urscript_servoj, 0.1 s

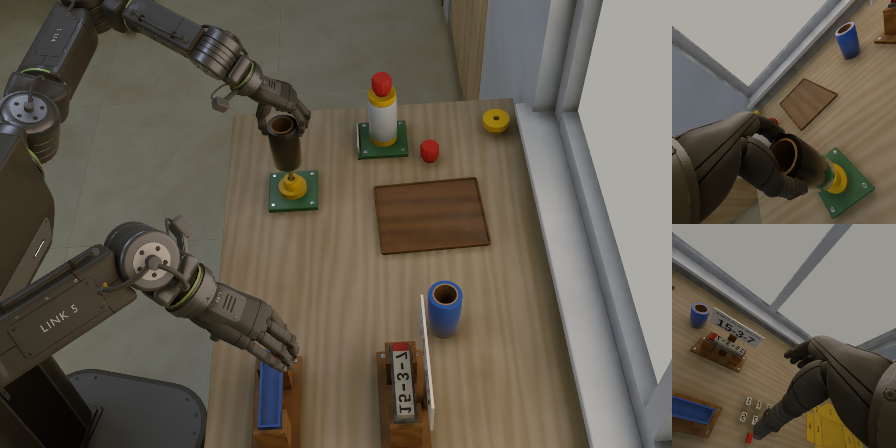R joints 137 32 -117 96 97 -68 61, 556 -114 375, 0 0 -100, 100 0 0, 81, tips 13 -10 103, 18 89 104, 3 90 105, -11 90 102, -24 88 86. L joints 67 100 -67 124 68 -60 44, 423 431 183, -1 1 -100, -98 -21 1, 51, tips 13 -6 105, 20 -70 105, 6 -69 105, -9 -36 47, -18 -35 43. Torso joints 690. Base. Camera 827 -567 1239, -19 59 -78, 97 22 -7
servoj([2.3972, 0.5530, -2.0480, 1.6712, 1.6951, -1.1799, 1.0563]) # right
rq_move(0) # right
set_thumb([0.013, -0.010, 0.103]) # right
set_index([0.018, 0.089, 0.104]) # right
set_middle([0.003, 0.090, 0.105]) # right
set_ring([-0.011, 0.090, 0.102]) # right
set_little([-0.024, 0.088, 0.086]) # right
servoj([1.1679, 1.7462, -1.1744, 2.1705, 1.1872, -1.0463, 0.7690]) # left
rq_move(94) # left
set_thumb([0.013, -0.006, 0.105]) # left
set_index([0.020, -0.070, 0.105]) # left
set_middle([0.006, -0.069, 0.105]) # left
set_ring([-0.009, -0.036, 0.047]) # left
set_little([-0.018, -0.035, 0.043]) # left
set_torso([0.690])
set_base([0.000, 0.000, 0.0000])

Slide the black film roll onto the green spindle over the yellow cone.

servoj([1.0992, 1.7375, -1.2584, 2.1687, 1.0656, -0.9328, 0.8463]) # left
rq_move(141) # left
set_thumb([0.015, -0.029, 0.102]) # left
set_index([0.019, -0.058, 0.104]) # left
set_middle([0.005, -0.058, 0.102]) # left
set_base([0.000, 0.000, 0.0001])
